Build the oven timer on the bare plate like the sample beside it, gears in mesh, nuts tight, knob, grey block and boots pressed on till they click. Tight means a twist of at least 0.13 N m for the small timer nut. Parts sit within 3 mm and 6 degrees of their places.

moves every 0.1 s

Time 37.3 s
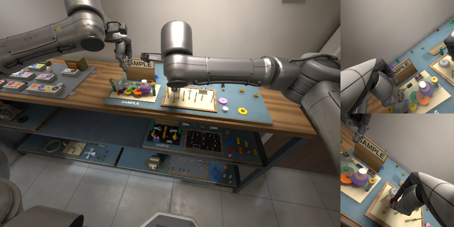C547 R506585366500600500516500599000t517539634i517561636m507549568r489546560e589549322 L459570380500600499482499402015t515471634i516428635m507453580r489456571e378545316

R501501498t500513496
R501507498t500513496
R501514499t500513496
R501520499t500513496
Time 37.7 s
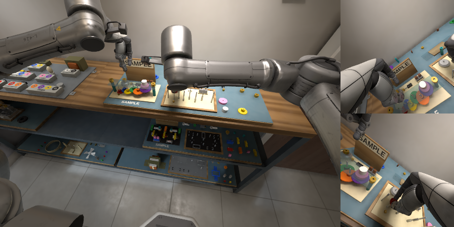C547 R506588366500600500516500599000t517539634i517561636m507549568r489546560e589551322 L459570380500600500482500402015t515471634i516428635m507453580r489456571e378545316

R501522499t500510497i502489496
R501519499t500504499i501496499
R501516498t500499500i500501500
R501509498
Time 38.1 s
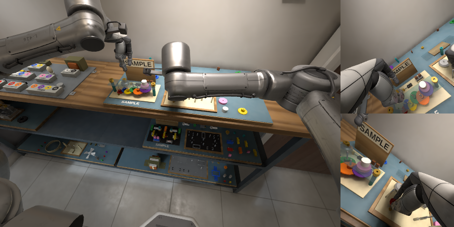C547 R506596366500600500516500599001t516538635i517562636m507549568r489546560e589556322 L459570380500600500482500402015t515471634i516428635m507453580r489456571e378545316

Ri500501500
R501500499t500499500
R501499499t499497500i499502500
R501488499t499493500i499507499m500500502r500499503
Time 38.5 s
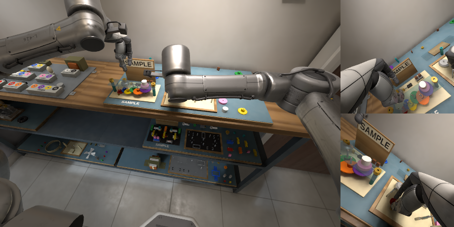C547 R506597366500600500516500599003t516537634i517564636m507549568r489546560e589557322 L459570380500600500482500402015t515471634i516428635m507453580r489456571e378545316

R501474499t499491500i499508499m500497505r500498506e500484501
R506463502500496500500t499495500i499505500m500499506r500497507e507476499
R513461504500491500500t500501500i499500500m500498505r500498507
R520472507500486500500t500501500i499500500m500500507r500499505 L501499499
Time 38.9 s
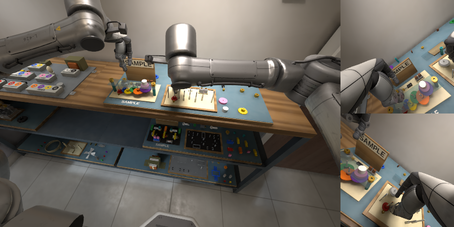C547 R509584367500600500510500600012t515530635i516571636m507547574r489543568e593548321 L459570380500600499482500402015t515471634i516428635m507453580r489456571e378545316

R526485510500483500500i500500499
R528496512500482500500m499501504r500500502
R527500511500481501500
R526503511500481501500m500501501
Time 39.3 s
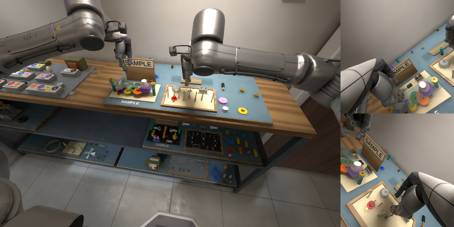C547 R519581372500600500483500599012t515531634i516571635m507547579r489543571e606548316 L459569380500600500482500402015t515471634i516428635m507453580r489456571e378545316

R527504511500481501500m500500501 L502499499
R527504511500481500500m500500501 L513501501500501500500
R527504511500481500500 L527504504500502500500t500496499i501505499m500500499r500500499
R527504511500481501500e519499487 L541507507500503500500t500499500i500501500m500500501r500500501
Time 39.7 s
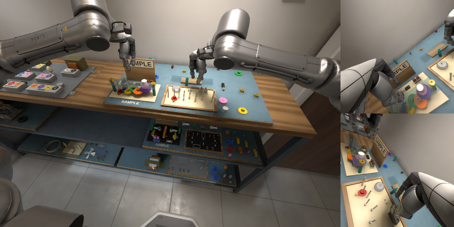C547 R530583377501600499457501590012t515531634i516571635m507547580r489543571e616550309 L464570381500600499481499402013t515471634i516429635m507453580r489456571e382546320

R528504511500481501500e516499489 L550508509501504500500t500498500i500502500m499500500r500501500
R527504510501481500500 L555508508501504500500t499502501i499498501m500500501r500500501
R527504510501481500500 L555509508500504500500t500499500i500501500
R526503511500482500500 L554509509500504500500t500500501i500499500
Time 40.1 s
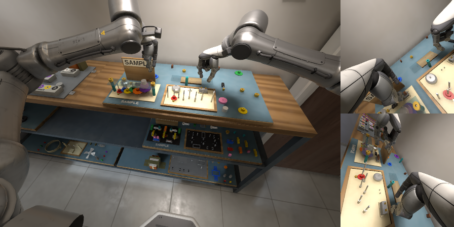C547 R541585382500600500433500574012t515531634i516571635m507547580r489543571e622549305 L486574385500600499475499403013t515470634i516429635m507453580r489457572e399550333

R526504511500482500500 L553509509501504500500
R525504511500481500500 L553510509501504499500e545505518
R526503510500481500500 L551510509501504499500
R526503510500481500500 L541511507501504499500t500500499
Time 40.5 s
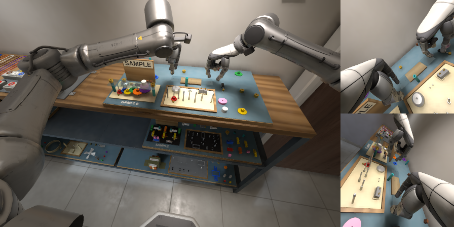C547 R552588387500600500416500554012t515531634i516571635m507547580r489543571e622551304 L508579389499600499470499405013t515470635i517429635m507453580r489456572e418553341

R525505511500481500500 L528513504
R525505511500481500500 L514508502
R524505511501481499500
R522507510501483499500 L499499499
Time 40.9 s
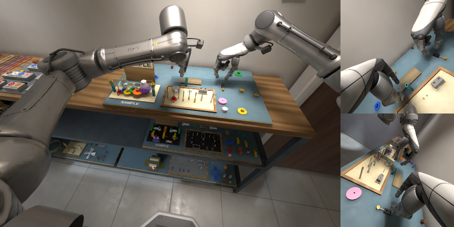C547 R563590392499600500404499528012t515531634i516571635m507547580r489543571e618552307 L516583391500600499468499405012t515470634i517429635m507453580r489456572e425556342

R517510507500486499500
R511507504500492499500 L499499499500501500500
R504501501500497499500
hold
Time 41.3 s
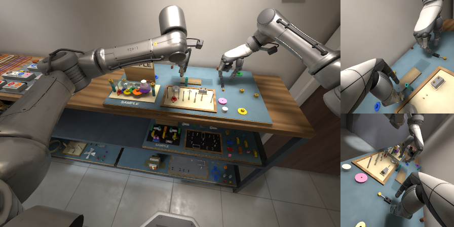C547 R568593395500600500401500515012t515531634i516571635m507547580r489543571e613553310 L516583391500600499467499406013t515470634i517429635m507453580r489456572e424556342

hold
hold
hold
L499499500
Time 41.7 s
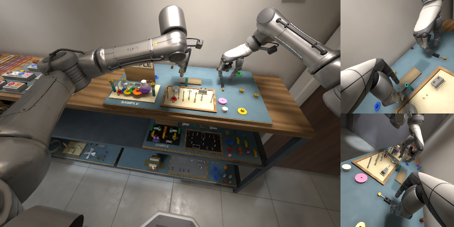C547 R568593395500600500401500515012t515531634i516571635m507547580r489543571e613553310 L516583391500600499467499406013t515470634i517429635m507453580r489456572e424556342

R498499498 L498499500
hold
hold
hold
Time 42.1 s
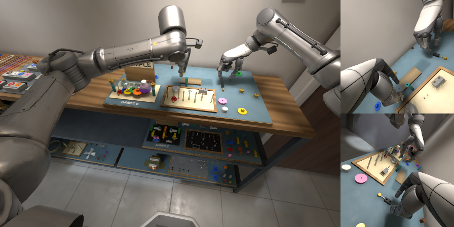C547 R568593395500600500401500515012t515531634i516571635m507547580r489543571e613553310 L516583391500600500467499406013t515470634i517429635m507453580r489456572e424556342

L509505500
L516511501
L514517501
L506519499i500501500
